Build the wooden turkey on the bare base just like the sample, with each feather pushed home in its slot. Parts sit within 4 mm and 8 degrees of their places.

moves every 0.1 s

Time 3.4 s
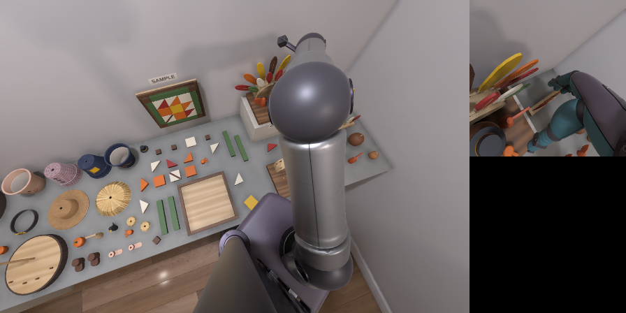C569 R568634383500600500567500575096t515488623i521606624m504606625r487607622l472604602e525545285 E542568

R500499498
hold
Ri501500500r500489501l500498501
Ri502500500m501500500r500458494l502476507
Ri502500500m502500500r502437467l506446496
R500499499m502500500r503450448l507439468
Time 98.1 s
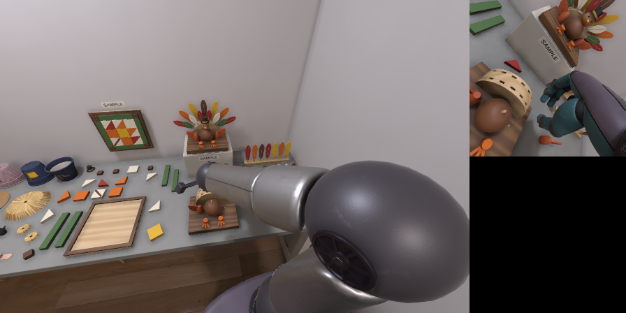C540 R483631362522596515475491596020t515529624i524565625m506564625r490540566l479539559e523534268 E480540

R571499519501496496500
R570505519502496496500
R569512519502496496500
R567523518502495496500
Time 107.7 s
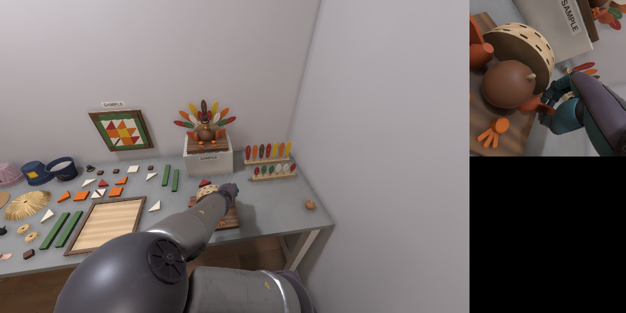C540 R491655359534593516481490598011t515534624i524560625m506560625r490539563l478540556e472550260 E480540

hold
Rr500500502
Rl500500502
R501495500r500501501
R501486500r500501501
R504478500501502501500t500487500i500513500m500513500l501499501
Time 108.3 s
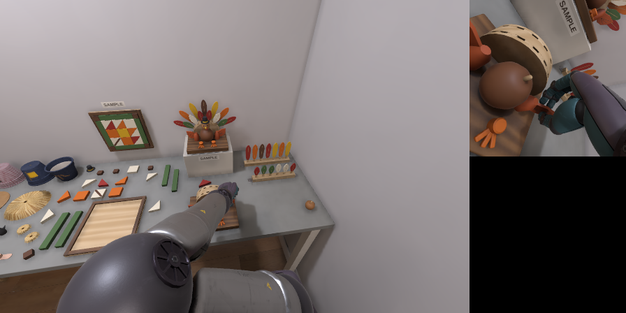C540 R491653359534593516481490598012t515533624i524560625m506561625r490540566l478540559e474549259 E480540

R510473500501506502500t500479500i500521500m500518500
R518476500502511503500i500518500m500517500
R526485501503517505500t500490500
R531493502505521506500
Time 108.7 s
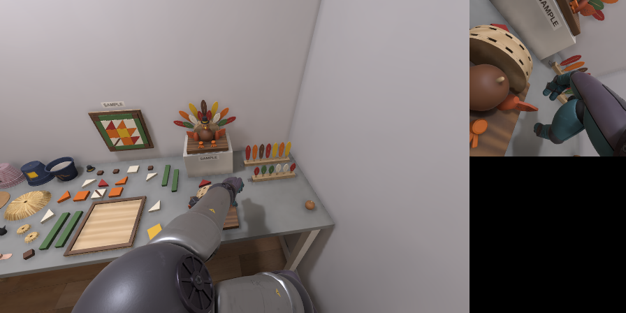C540 R496646360532594514494488599051t515514624i524580625m506580625r490540566l479539560e479546256 E480540

R534499502505524506500
R536500502505525506500
R537501502505525506500e483510511
R537501502505524507500e485509514
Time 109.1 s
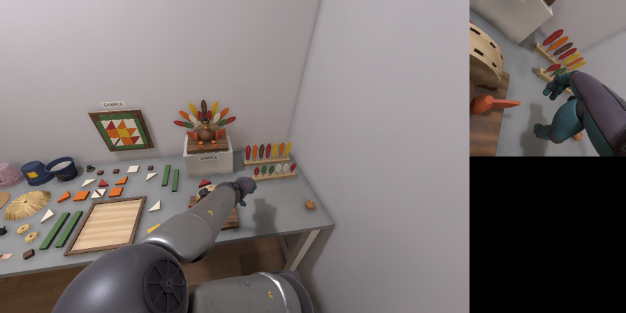C540 R507647360528595511522483596052t515513624i524580625m506580625r490540566l479539560e473550257 E480540

R537501502505524507500e485508516
R536501502505524506500e484509518
R536501502505525506500e485509520
R536501502505525506500e487508523
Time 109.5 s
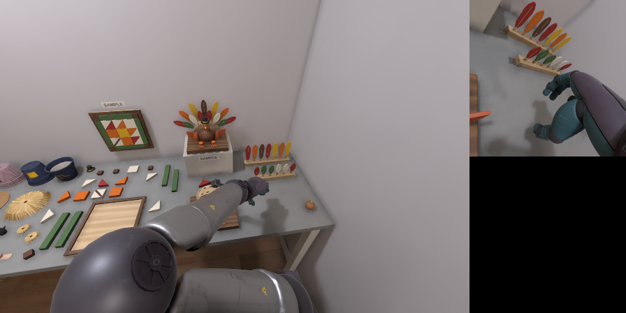C540 R517647361524597509545480587052t515513624i524580625m506580625r490540566l479539560e468552263 E480540

R537501502505525507500e489508525
R537501502505524507500e491507527
R537501502504524506500e493507528
R536501502504524506500e495506530
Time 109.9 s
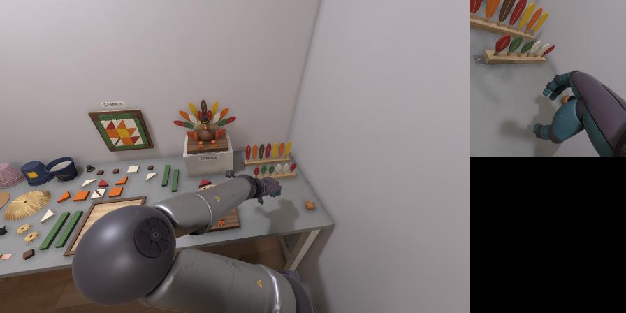C540 R529648362519598508570481568052t515513624i524580625m506580625r490540566l479539560e465554271 E480540

R536501502503525505500e497506533
R537501501503525505500e498506535
R537501502502525505500
R537501501501525505500
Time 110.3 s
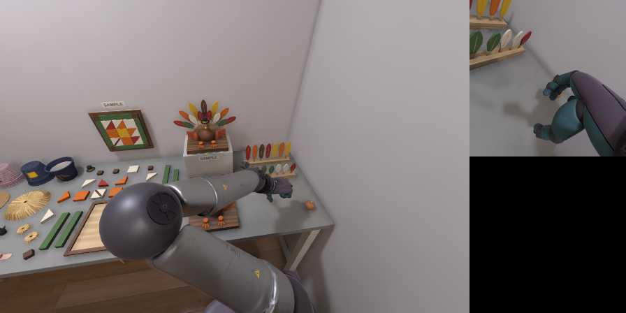C540 R541648362515599506588484546052t515513624i524580625m506580625r490540566l479539560e464556282 E480540

R536501502501525505500
R536501502500526504500
R536502502500526504500
R536502502500526504500
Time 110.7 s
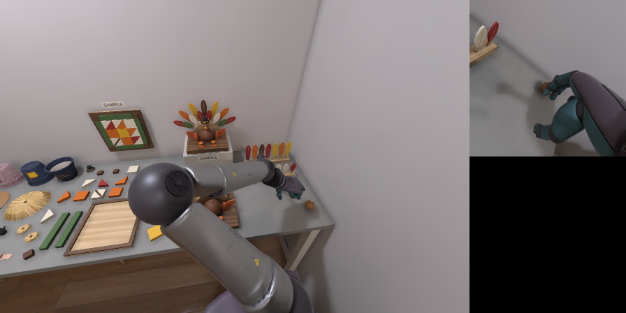C540 R552649363512599503597488519052t515513624i524580625m506580625r490540566l479539560e466559295 E480540

R537501501501525505500
R537501501501525505500
R537501501501525505500
R536501502501525504500
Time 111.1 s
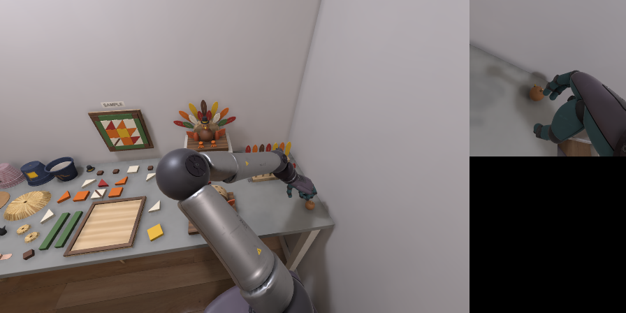C540 R563649364507600501599493491052t515513624i524580625m506580625r490540566l479539560e471561308 E480540

R536501502501525504500
R536502501500525505500
R536503501500525505500
R530508500500521504500
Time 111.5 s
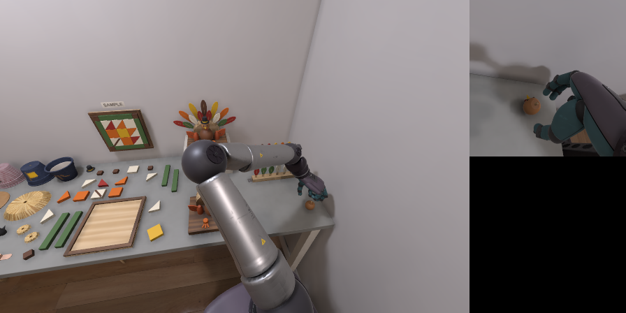C540 R574650364502600500593498464052t515513624i524580625m506580625r490540566l479539560e478566321 E480540

R521515500501515503500
R512517500
hold
R503506499500501500500
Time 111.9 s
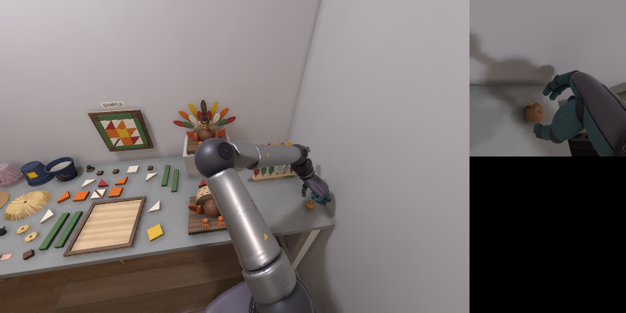C540 R578655364500600500589500455052t515513624i524580625m506580625r490540566l479539560e483569328 E480540

hold
hold
hold
R500500499500497500500
R500501499500493500500
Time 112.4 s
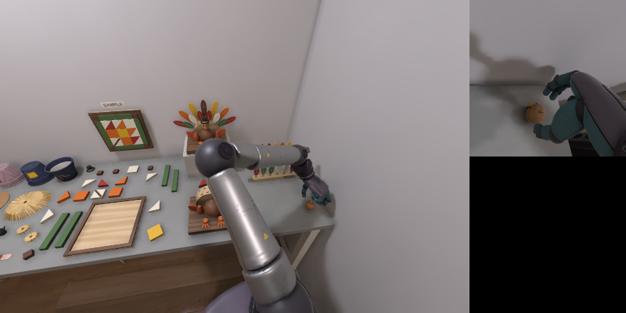C540 R578655364500600500589500455052t515513624i524580625m506580625r490540566l479539560e483570329 E480540

R499503498500488500500
R499504497500484500500
R500505496500481500500
R500507496500481500500
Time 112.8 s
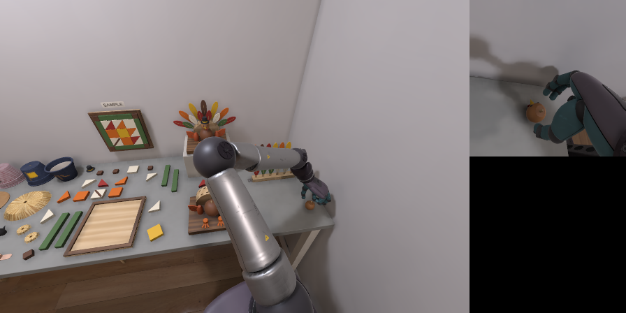C540 R578656364500600500595500469052t515513624i524580625m506580625r490540566l479539560e483566326 E480540

R500513497500485500500
R500519498
R500523499500496500500
R500523499
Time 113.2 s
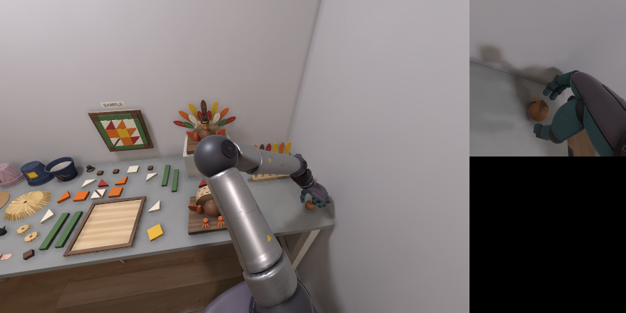C540 R577661363500600500598500482052t515513624i524580625m506580625r490540566l479539560e484565326 E480540

R501517499
hold
hold
R500500499
